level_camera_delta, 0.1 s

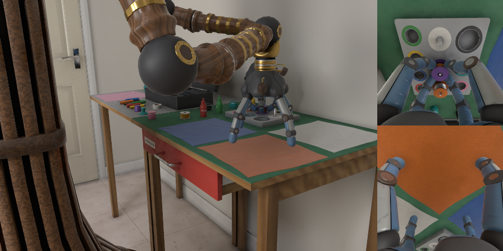R 211 275 936, 0 100 0, -49 0 87, 195, tips 0 -110 179, 109 0 179, 0 109 179, -109 0 179. L 273 270 1245, 0 100 0, -27 0 -96, 33, tips 0 27 178, 27 0 178, 0 -26 178, -26 1 179. Base. Camera 1134, -1 26 97, 100 3 0

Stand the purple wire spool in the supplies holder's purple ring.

R500500500500500500500 L500503499500500500485t500491495i486501493m500513494r514501493
